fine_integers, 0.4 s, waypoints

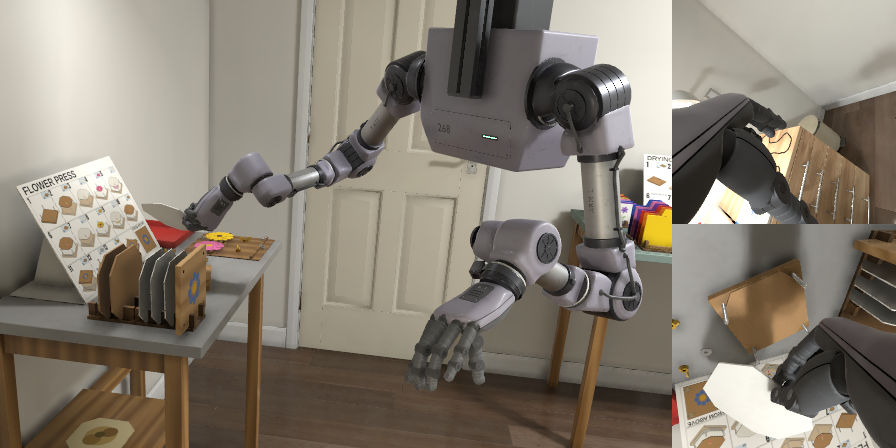R 409 -601 162, 34 -90 -27, 47 41 -78, 0, tips 15 40 124, 21 52 125, 5 52 125, -12 42 56, -28 39 51. L 419 324 180, 23 17 -96, -97 9 -22, 96, tips 15 12 123, 26 -105 124, 5 -106 125, -16 -106 122, -40 -102 103. Base. Camera 1008 841 606, -57 -77 -28, -81 58 6
40874,-60059,16188,2800,21091,-14219,0,1483,4005,12437,2087,5238,12529,500,5172,12509,-1173,4241,5605,-2754,3917,5092,41911,32419,17956,-19430,20806,-463,9600,1501,1199,12308,2592,-10542,12444,500,-10618,12530,-1612,-10634,12168,-3972,-10202,10319,0,0,0

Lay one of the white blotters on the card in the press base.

38541,-56866,12992,-7510,18660,-14379,59,1675,5474,11890,1995,4520,12245,500,4487,12172,-1155,4198,5620,-2721,3887,5168,41919,32442,17967,-19423,20790,-451,9600,1500,1196,12309,2592,-10541,12444,500,-10618,12530,-1612,-10633,12168,-3972,-10202,10319,7,17,-3
